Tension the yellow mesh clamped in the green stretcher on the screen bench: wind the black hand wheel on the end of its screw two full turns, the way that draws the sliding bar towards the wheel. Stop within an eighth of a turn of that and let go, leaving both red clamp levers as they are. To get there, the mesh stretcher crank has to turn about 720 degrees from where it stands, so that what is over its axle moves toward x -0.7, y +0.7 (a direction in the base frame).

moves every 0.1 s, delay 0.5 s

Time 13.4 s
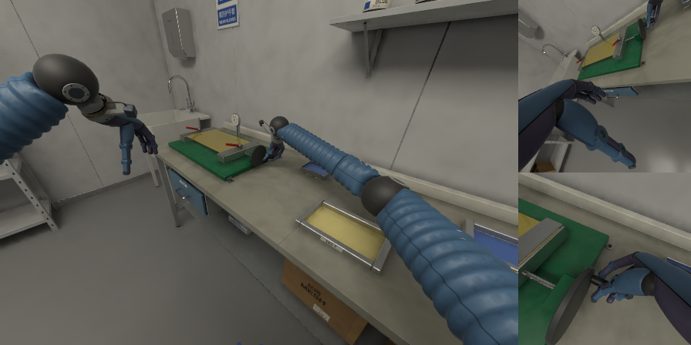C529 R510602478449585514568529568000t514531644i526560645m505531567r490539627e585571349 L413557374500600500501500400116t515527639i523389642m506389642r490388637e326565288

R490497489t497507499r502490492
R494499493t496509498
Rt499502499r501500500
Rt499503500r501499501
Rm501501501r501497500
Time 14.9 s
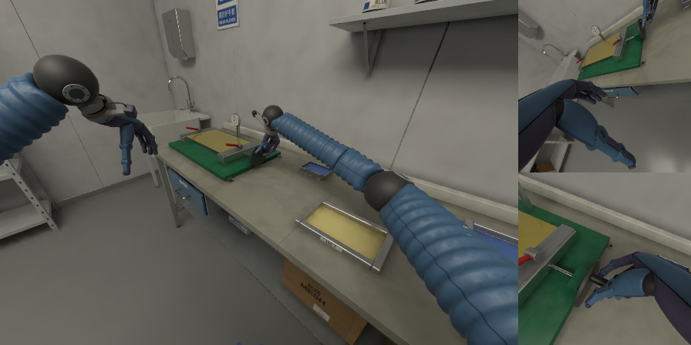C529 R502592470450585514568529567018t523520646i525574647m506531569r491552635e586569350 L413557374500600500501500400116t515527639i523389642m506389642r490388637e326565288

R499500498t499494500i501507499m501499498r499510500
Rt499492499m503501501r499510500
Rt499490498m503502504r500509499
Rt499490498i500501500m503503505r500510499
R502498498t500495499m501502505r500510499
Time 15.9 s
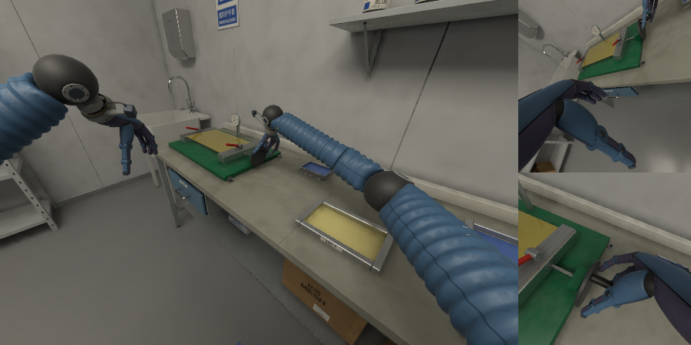C529 R502592470450585514568529567051t517499646i529598646m508532568r490586639e586569350 L413557374500600500501500400116t515527639i523389642m506389642r490388637e326565288

R518456494t499489496i497501498r500502500
R514458496t499492497i498499499m500500499e499482500
R510465497e495486501
R506473497t499496500e493489502
R503484498t499496499
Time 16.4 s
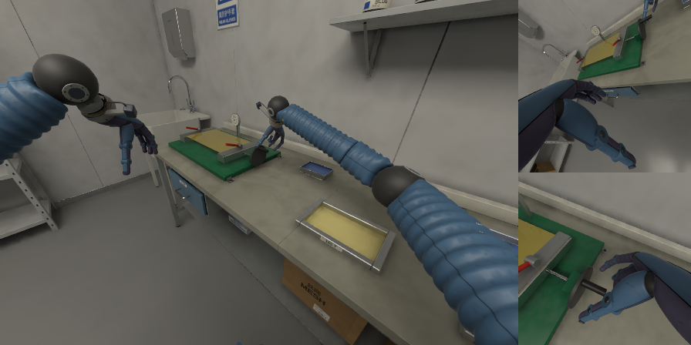C529 R509579468449585514568529567061t516490644i526602644m505531568r490601637e592561349 L413557374500600500501500400116t515527639i523389642m506389642r490388637e326565288

Rt500498499
R501497499t500501500
hold
Rt500500501
hold
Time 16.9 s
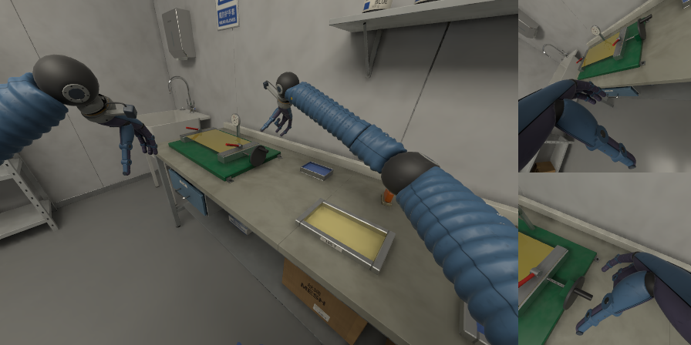C529 R514561467449585514568529567072t515479641i523602643m505531567r490602637e593554349 L413558374500600500501500400116t515527639i523389642m506389642r490388637e326565288

Rt500499500
Rt500502500
Rt500501500
hold
Rt500498499
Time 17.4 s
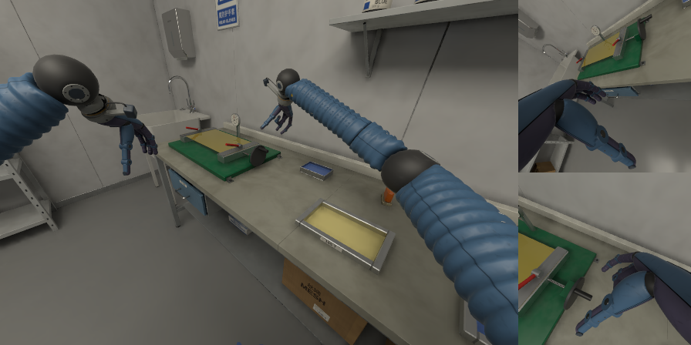C529 R514560467449585514568529567072t515479641i523602643m505531567r490602637e593553349 L413557374500600500501500400116t515527639i523389642m506389642r490388637e326565288

hold
Rt500499500
Rt500499500
hold
Rt500501500
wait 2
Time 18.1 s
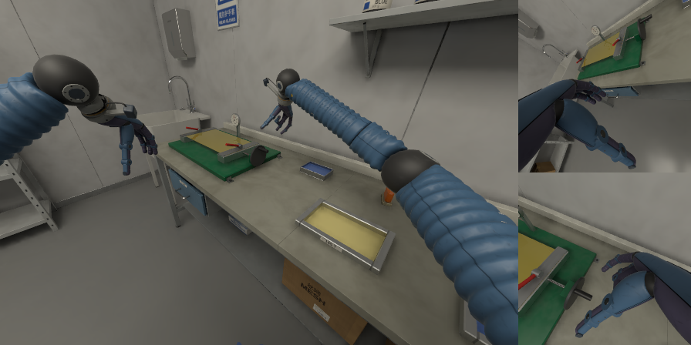C529 R514560467449585514568529567074t514477640i523602643m505531567r490602637e593554349 L413557374500600500501500400116t515527639i523389642m506389642r490388637e326565288

Rt500500501
Rt500499500
hold
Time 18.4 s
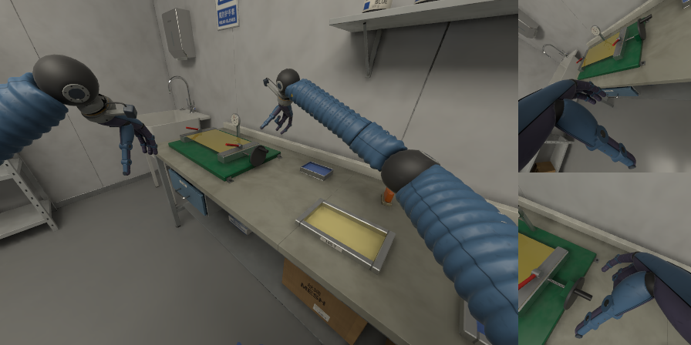C529 R514560467449585514568529567074t514477640i523602643m505531567r490602637e593554349 L413558374500600500501500400116t515527639i523389642m506389642r490388637e326565288

Rt500500501
hold
Rt500501501
Rt500502500
hold
Rt501500500
Rt500497500
hold
Rt499500500
Rt500503501
Rt500501501
hold
Rt500500499
Rt500502500
done
